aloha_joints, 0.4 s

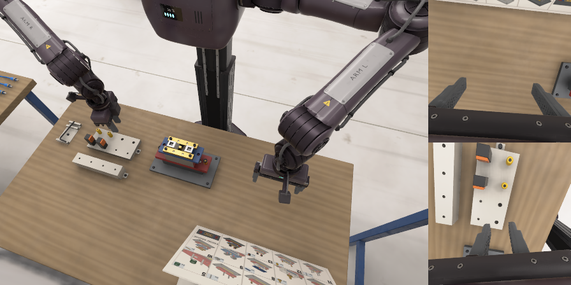R joints 92 56 -117 122 -67 -12 47, 357 -220 125, 0 0 -100, -96 -28 0, 29. L joints 111 69 -128 108 -70 2 -53, 423 361 172, 0 0 -100, 1 -100 0, 110. Torso joints 871. Base. Camera 709 287 857, -46 -18 -87, -31 95 -3
[1.939, 1.206, -2.240, 1.878, -1.222, 0.026, -0.931, 1.00, 1.611, 0.984, -2.049, 2.133, -1.171, -0.212, 0.814, 0.27, 0.871, 0.000, 0.000, 0.000]

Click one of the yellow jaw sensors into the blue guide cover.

[1.936, 1.203, -2.241, 1.875, -1.219, 0.026, -0.932, 1.00, 1.532, 1.117, -2.115, 2.020, -1.043, -0.257, 0.816, 0.30, 0.872, 0.000, 0.000, 0.000]
